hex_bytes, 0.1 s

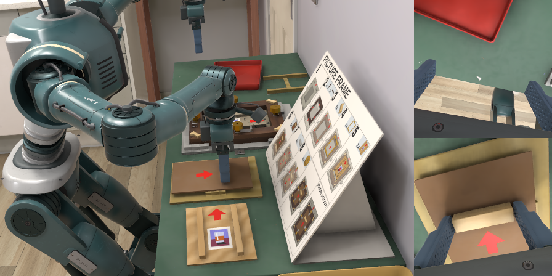R -10 629 1042, 0 100 -1, 2 -1 -100, 72. L -65 507 1576, 0 100 0, 3 0 -100, 110. Base. Camera 662, -4 47 88, 100 8 0

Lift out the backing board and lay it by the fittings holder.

800800800800800800484800800800800800800000800800800
